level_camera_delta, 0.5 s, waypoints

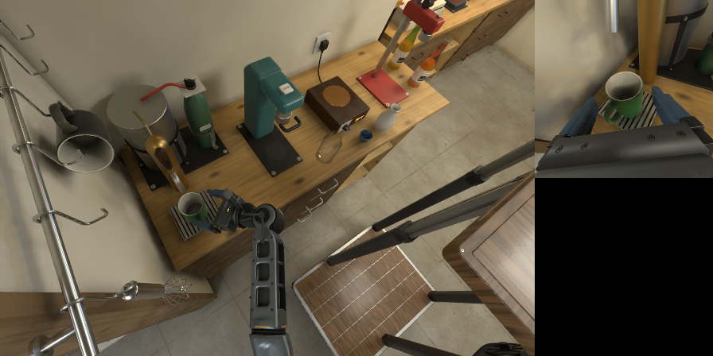R -135 721 234, -83 48 28, 32 0 95, 94. Camera 1749, 7 90 43, 100 -8 0

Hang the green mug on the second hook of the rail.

R454527518500503500500
